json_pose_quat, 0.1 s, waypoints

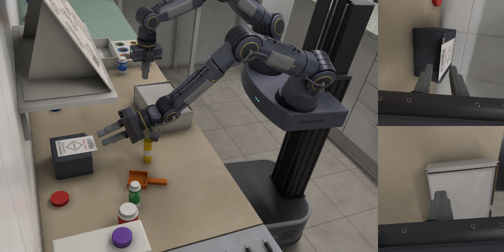R 626 -36 137, 0 0 -100, -99 -17 0, 0. L 804 267 88, 93 14 -34, 33 5 94, 29. Base. Camera 850 1195 826, -26 -76 -59, -96 25 11
{"right": {"position": [0.626, -0.036, 0.137], "rotation": [0.001, -0.763, 0.646, -0.001], "gripper": 0.000}, "left": {"position": [0.804, 0.267, 0.088], "rotation": [0.376, 0.535, 0.619, 0.435], "gripper": 0.029}, "base": [0.000, 0.000, 0.000]}

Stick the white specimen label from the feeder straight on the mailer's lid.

{"right": {"position": [0.627, -0.036, 0.136], "rotation": [0.003, -0.764, 0.645, -0.003]}, "left": {"position": [0.810, 0.268, 0.086], "rotation": [0.378, 0.534, 0.619, 0.435], "gripper": 0.026}}
